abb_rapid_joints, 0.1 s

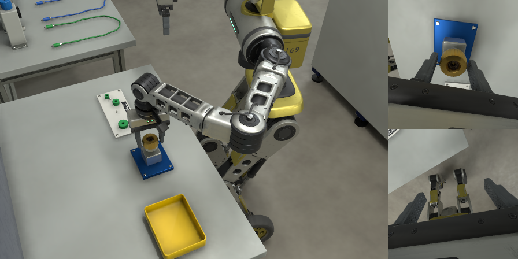R joints 97 33 -62 117 -69 115 -89, 323 -111 233, 0 0 -100, 0 -100 0, 110. L joints 100 64 -97 108 -85 91 -37, 418 294 96, 0 0 -100, 99 15 0, 56. Torso joints 379. Base. Camera 456 1141 1054, -13 -67 -73, -99 17 2
T_ROB_R: MoveAbsJ [96.7,32.9,-61.5,117.2,-68.7,115.1,-89.4], vmax, fine, tool0;
T_ROB_R: g_MoveTo 110.0;
T_ROB_L: MoveAbsJ [100.4,63.7,-96.8,108.0,-84.7,91.1,-37.4], vmax, fine, tool0;
T_ROB_L: g_MoveTo 56.1;
Set_torso [378.8];
Set_base [0.0,0.0,0.0];

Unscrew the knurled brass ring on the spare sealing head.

T_ROB_L: MoveAbsJ [99.1,63.8,-95.1,107.9,-85.2,91.8,-64.4], vmax, fine, tool0;
